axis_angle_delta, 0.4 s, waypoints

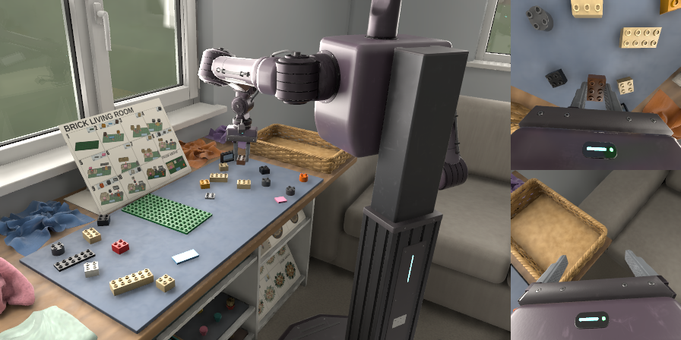R 451 -316 157, 65 -18 -74, -26 -96 1, 110. L 565 133 67, 0 0 -100, 53 85 0, 31. Base. Camera -782 768 683, 81 -42 -41, -45 -89 3

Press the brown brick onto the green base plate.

right position: 0.0 0.1 0.0; rotation: -0.83 -0.52 -0.18 0.1
left position: -10.1 11.6 1.1; rotation: -0.01 0.02 -1.00 9.3; gripper: 0.1
base: 0.0 0.0 0.0
